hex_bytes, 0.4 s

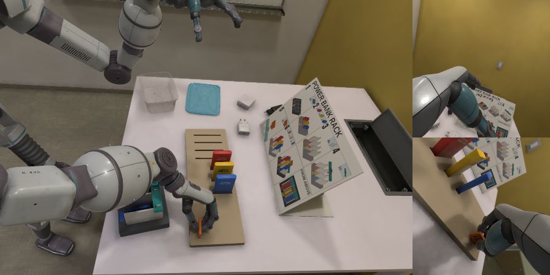R 58 823 365, 10 84 -53, 99 -4 12, 3, tips 22 47 152, 34 71 154, 9 70 154. L 74 383 810, 52 53 -67, -85 22 -48, 119, tips 21 14 152, 30 -130 154, 6 -130 154. Base. Camera 876, 7 74 67, 100 -10 0

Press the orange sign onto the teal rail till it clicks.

7586C24A4779795807FFF800800800800800800800800800800800800800800800000800800800800800800800800800800800800
